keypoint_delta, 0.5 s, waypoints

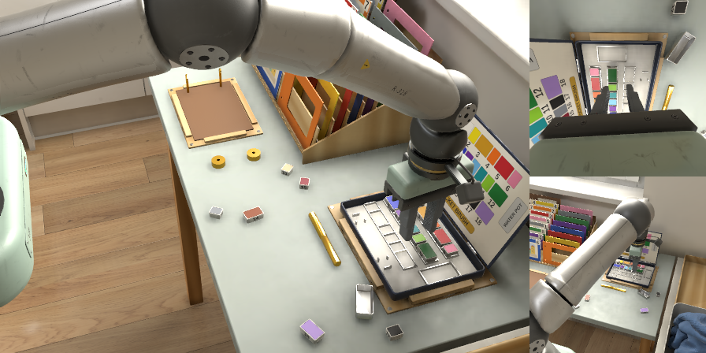R 226 672 633, 1 100 -1, -92 1 -40, 30. Base. Camera 726, 0 67 74, 100 0 0

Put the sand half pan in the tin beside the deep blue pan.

R354500638501500508526499473 B500500500
